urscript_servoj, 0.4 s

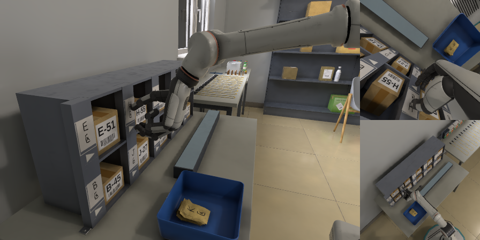R joints -6 10 91 -2 53 154, 760 103 248, 91 26 -32, -33 0 -94, 41, tips 20 31 178, 33 93 178, 9 93 178, -14 57 93, -30 55 84. Torso joints 328. Base. Camera 325 580 485, 48 -80 -36, -85 -52 1
servoj([-0.1131, 0.1680, 1.5949, -0.0418, 0.9298, 2.6920])
rq_move(178)
set_thumb([0.020, 0.031, 0.178])
set_index([0.033, 0.093, 0.178])
set_middle([0.009, 0.093, 0.178])
set_ring([-0.014, 0.057, 0.093])
set_little([-0.030, 0.055, 0.084])
set_torso([0.328])
set_base([0.000, 0.000, 0.0000])

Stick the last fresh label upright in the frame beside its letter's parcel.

servoj([-0.0876, 0.1998, 1.6156, -0.0028, 0.8859, 2.6579])
rq_move(189)
set_thumb([0.022, 0.038, 0.177])
set_little([-0.030, 0.055, 0.085])
set_base([0.000, 0.000, -0.0004])
